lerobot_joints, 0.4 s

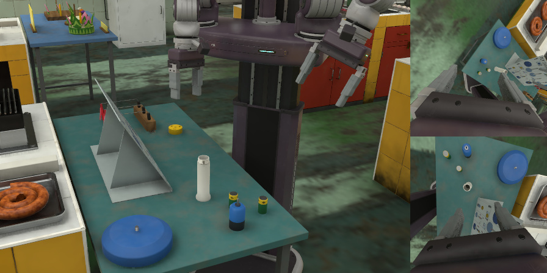R joints -18 6 42 127 -10 -3 139, 294 -112 340, 13 5 -99, 92 -37 10, 70. L joints 29 16 17 115 42 38 103, 400 274 440, 22 -35 -91, -25 -92 29, 94. Torso joints 887. Base. Camera 1381 435 766, -83 -37 -42, -41 91 1
{"right_j1.pos": -17.5, "right_j2.pos": 5.8, "right_j3.pos": 42.4, "right_j4.pos": 127.0, "right_j5.pos": -10.4, "right_j6.pos": -3.1, "right_j7.pos": 139.4, "right_grip.pos": 74, "left_j1.pos": 29.3, "left_j2.pos": 16.3, "left_j3.pos": 17.3, "left_j4.pos": 114.8, "left_j5.pos": 42.0, "left_j6.pos": 38.1, "left_j7.pos": 103.0, "left_grip.pos": 100, "t1.pos": 887.1, "forward.pos": 0.0, "left.pos": 0.0, "turn_left.pos": 0.0}

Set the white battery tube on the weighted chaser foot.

{"right_j1.pos": -20.9, "right_j2.pos": 33.8, "right_j3.pos": 14.0, "right_j4.pos": 131.8, "right_j5.pos": -7.3, "right_j6.pos": 6.8, "right_j7.pos": 119.2, "right_grip.pos": 74, "left_j1.pos": 29.3, "left_j2.pos": 15.5, "left_j3.pos": 18.4, "left_j4.pos": 114.3, "left_j5.pos": 42.0, "left_j6.pos": 38.1, "left_j7.pos": 102.9, "left_grip.pos": 100, "t1.pos": 887.7, "forward.pos": 0.2, "left.pos": 0.0, "turn_left.pos": 0.0}
